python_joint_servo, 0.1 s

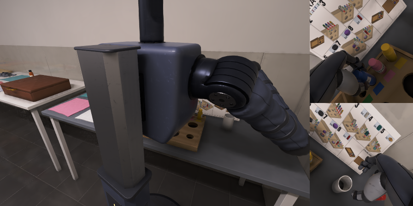R joints 37 37 -27 119 42 -92 25, 524 -188 188, 0 0 -100, 95 31 0, 54, tips 15 12 124, 24 82 126, 7 81 126, -10 41 66, -22 39 60. L joints 32 25 -52 120 12 -95 52, 473 70 85, 0 1 -100, -100 9 1, 22, tips 15 -26 125, 24 -62 126, 6 -64 126, -10 -42 56, -22 -41 51. Torso joints 717. Base. Camera -320 -293 534, 71 55 -43, 61 -80 -2
right.servo_j([0.640, 0.652, -0.480, 2.074, 0.732, -1.606, 0.431])
right.gripper.move(0.054)
right.move_thumb(0.015, 0.012, 0.124)
right.move_index(0.024, 0.082, 0.126)
right.move_middle(0.007, 0.081, 0.126)
right.move_ring(-0.010, 0.041, 0.066)
right.move_little(-0.022, 0.039, 0.060)
left.servo_j([0.552, 0.430, -0.904, 2.089, 0.216, -1.651, 0.913])
left.gripper.move(0.022)
left.move_thumb(0.015, -0.026, 0.125)
left.move_index(0.024, -0.062, 0.126)
left.move_middle(0.006, -0.064, 0.126)
left.move_ring(-0.010, -0.042, 0.056)
left.move_little(-0.022, -0.041, 0.051)
torso.move(0.717)
base.move(0.000, 0.000, 0.000)

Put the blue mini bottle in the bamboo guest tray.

right.move_little(-0.021, 0.039, 0.060)
left.servo_j([0.537, 0.433, -0.912, 2.075, 0.201, -1.626, 0.915])
left.gripper.move(0.008)
left.move_thumb(0.016, -0.044, 0.120)
left.move_index(0.022, -0.052, 0.123)
left.move_middle(0.006, -0.055, 0.122)
left.move_ring(-0.010, -0.042, 0.057)
left.move_little(-0.021, -0.040, 0.052)
